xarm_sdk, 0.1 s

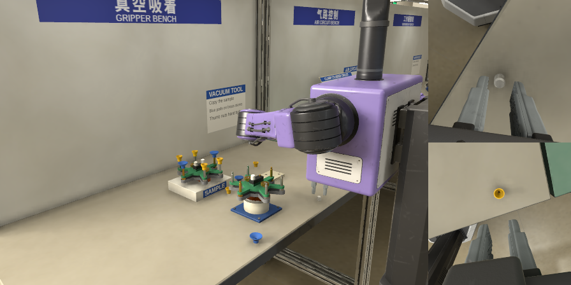R 247 -605 196, 0 0 -100, -22 -98 0, 24. L 251 -198 40, 0 -1 -100, 94 35 0, 29. Base. Camera -254 926 585, 64 -71 -29, -75 -67 -3
right.set_servo_cartesian([247.3, -605.0, 196.5, -179.9, 0.2, -12.7])
right.set_gripper_position(214)
left.set_servo_cartesian([251.3, -197.7, 39.9, -179.7, 0.3, 110.5])
left.set_gripper_position(261)
base.move(0.0, 0.0, 0.0)

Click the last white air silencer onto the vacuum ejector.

right.set_servo_cartesian([247.4, -604.9, 196.4, -179.9, 0.2, -12.7])
left.set_servo_cartesian([250.5, -197.4, 19.8, -179.7, 0.3, 110.5])
base.move(0.1, 0.0, 0.0)
